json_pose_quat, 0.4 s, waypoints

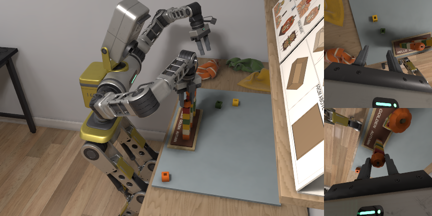R 374 -96 232, 0 0 -100, 78 63 0, 36. L 408 276 297, 34 -16 -93, -42 -91 0, 48. Base. Camera 549 -1208 1027, -20 78 -59, 97 22 -4
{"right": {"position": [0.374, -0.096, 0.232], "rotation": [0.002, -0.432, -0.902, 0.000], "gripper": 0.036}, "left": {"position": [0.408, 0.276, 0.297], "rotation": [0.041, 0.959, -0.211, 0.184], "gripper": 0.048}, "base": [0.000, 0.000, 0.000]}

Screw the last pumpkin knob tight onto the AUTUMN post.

{"right": {"position": [0.374, -0.096, 0.233], "rotation": [0.002, -0.754, -0.656, -0.001], "gripper": 0.000}, "left": {"position": [0.408, 0.276, 0.298]}}
